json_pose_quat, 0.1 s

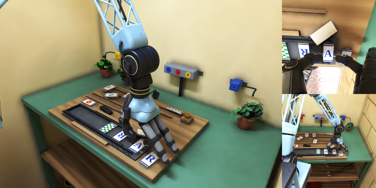R 535 -237 875, 0 0 -100, 29 -96 0, 35, tips 0 -30 158, 30 121 160, 0 28 160, -30 125 157. Camera 231 -704 1330, 49 75 -45, 84 -55 1
{"arm": {"position": [0.535, -0.237, 0.875], "rotation": [0.001, -0.989, -0.146, 0.001], "gripper": 0.035, "thumb": [0.000, -0.030, 0.158], "index": [0.030, 0.121, 0.160], "middle": [0.000, 0.028, 0.160], "ring": [-0.030, 0.125, 0.157]}}

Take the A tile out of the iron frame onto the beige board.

{"arm": {"position": [0.535, -0.237, 0.871], "index": [0.030, 0.126, 0.156], "middle": [0.000, 0.029, 0.160], "ring": [-0.030, 0.124, 0.157]}}
